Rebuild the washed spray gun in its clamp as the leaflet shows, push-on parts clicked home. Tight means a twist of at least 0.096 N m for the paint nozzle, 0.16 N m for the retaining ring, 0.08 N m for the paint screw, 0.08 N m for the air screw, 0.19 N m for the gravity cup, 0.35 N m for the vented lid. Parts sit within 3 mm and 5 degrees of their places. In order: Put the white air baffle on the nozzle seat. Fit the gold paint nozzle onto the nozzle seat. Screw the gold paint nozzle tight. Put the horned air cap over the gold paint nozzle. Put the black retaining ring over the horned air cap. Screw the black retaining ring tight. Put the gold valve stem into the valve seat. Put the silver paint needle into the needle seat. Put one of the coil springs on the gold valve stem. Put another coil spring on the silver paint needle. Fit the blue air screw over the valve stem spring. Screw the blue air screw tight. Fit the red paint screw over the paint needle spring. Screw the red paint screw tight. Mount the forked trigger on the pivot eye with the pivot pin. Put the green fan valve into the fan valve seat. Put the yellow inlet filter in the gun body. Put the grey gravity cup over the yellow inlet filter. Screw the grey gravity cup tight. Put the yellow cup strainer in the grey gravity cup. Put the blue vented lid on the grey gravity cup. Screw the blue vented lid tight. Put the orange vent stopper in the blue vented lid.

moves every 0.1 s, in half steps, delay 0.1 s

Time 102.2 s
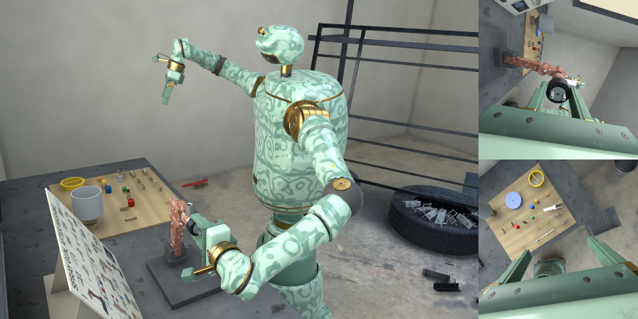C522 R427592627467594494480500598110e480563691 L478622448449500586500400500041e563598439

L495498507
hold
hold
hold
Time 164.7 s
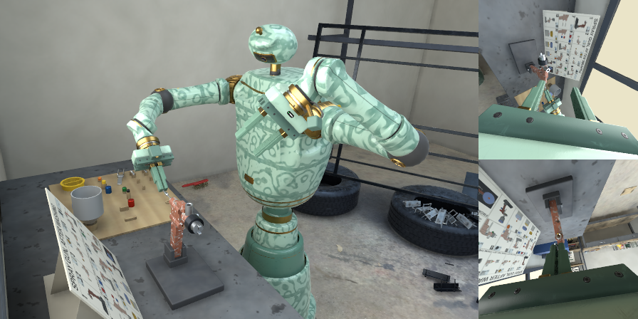C522 R453624490541564435585500553003e431585598 L507570447429571496431430479052e604573460

R520500474
R516500475
R507498492
R496498509
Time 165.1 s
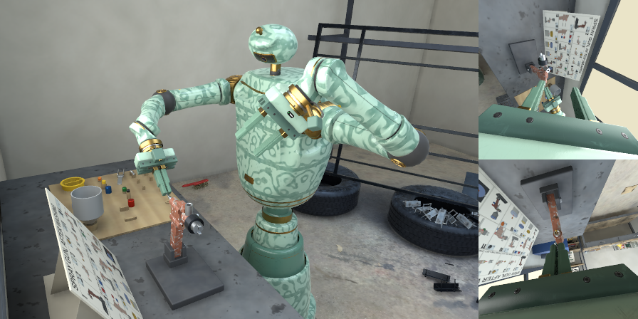C522 R457625485541564435585500553003e433585594 L507570446429571496431430479052e604573460

R491498516
R491500516
R493500513
R493498513
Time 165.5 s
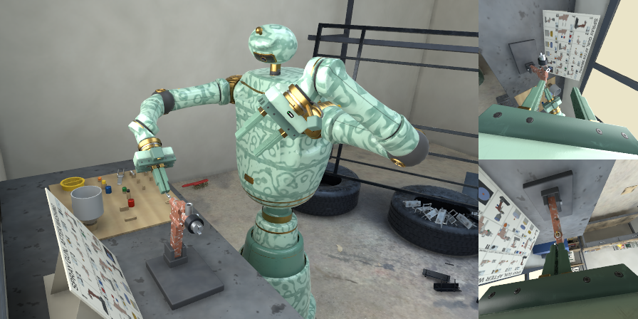C522 R455625488541564435585500553003e431585597 L507570446429571496431430479052e604573460

R496498509
hold
hold
hold
R511498483
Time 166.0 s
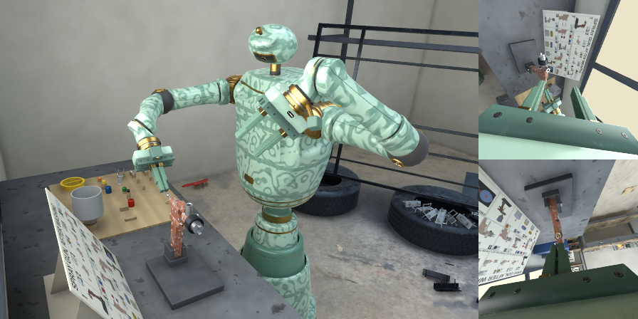C522 R454624489541564435585500553003e431585598 L507570446429571496431430479052e604573460

R522498468
R519500472e515492472
R510500485500500500500
R507498492
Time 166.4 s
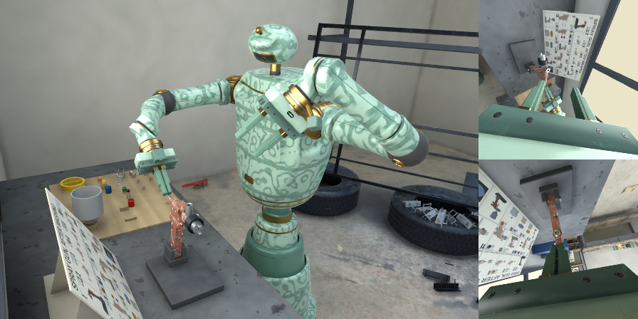C522 R457624484541564435585499553003e433584592 L507570446429571496432430479052e604573460

R505498493
hold
R504500498
hold
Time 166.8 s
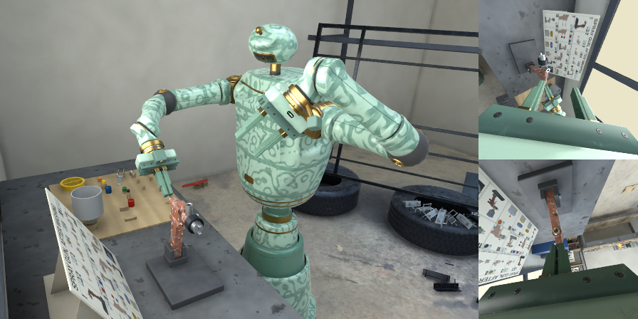C522 R458624483541564435585499553003e434584591 L507570446429571496431430479052e604573460

hold
R504500495
R507500492
R506498494
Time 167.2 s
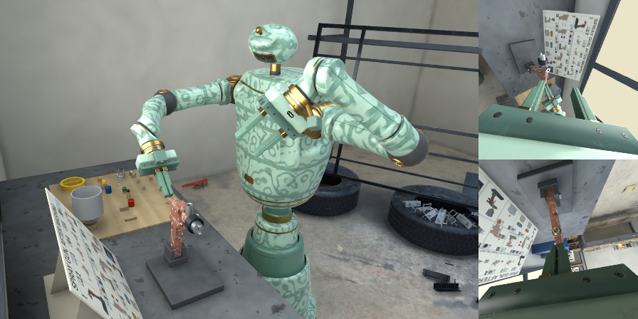C522 R459624481541564435585499553003e435584590 L507570446429571496431430479052e604573460

R504500498
hold
hold
R504500495
R507500492
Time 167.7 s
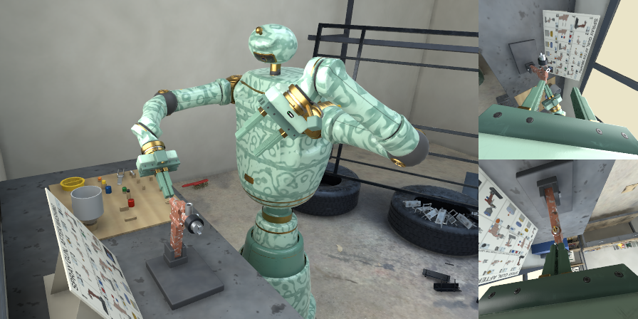C522 R459624481541564435585499553003e435584589 L507570446429571496431430479052e604573460

hold
R504500498
hold
hold
R504500498
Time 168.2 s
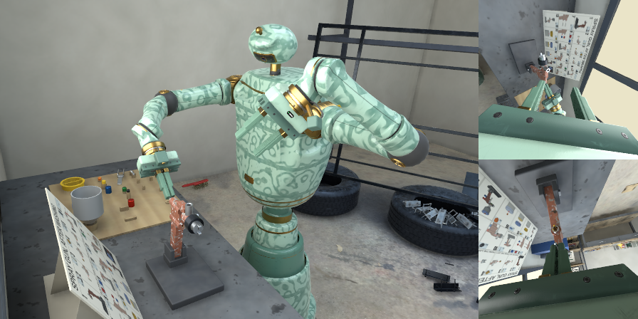C522 R460624480541564435585499553003e436584588 L507570446429571496431430479052e604573460

R506500494
R507500492
R507500492
hold
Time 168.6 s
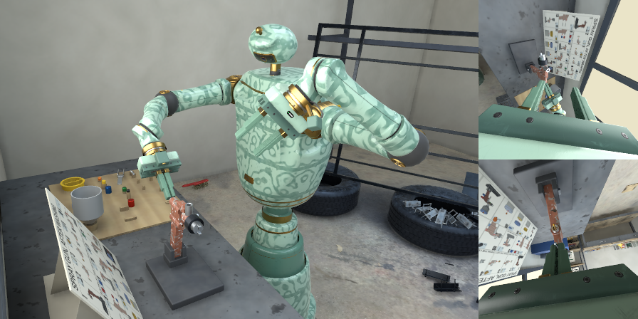C522 R461624478541564435585499553003e437584587 L507570446429571496431430479052e604573460

hold
R502500499500500500513
hold
hold
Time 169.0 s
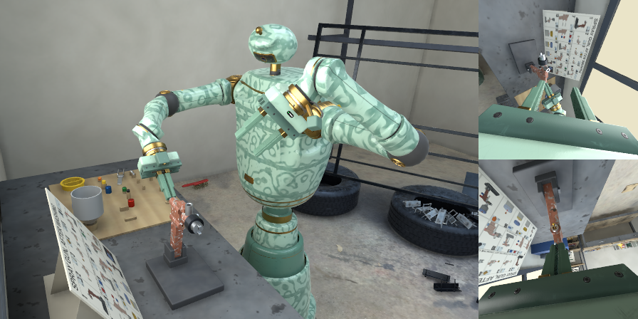C522 R461625478541564435585499553016e437584586 L507570447429571496431430479052e604573460

hold
R497500504
R492502515
R486504525
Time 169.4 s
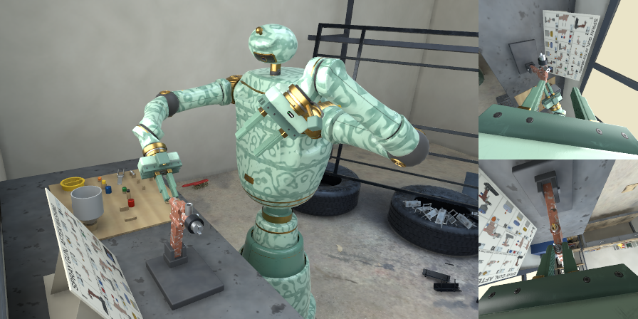C522 R461625479541564435585499553016e436584588 L507570446429571496431430479052e604573460

R482508530
R483510527
R491508516
R498502505
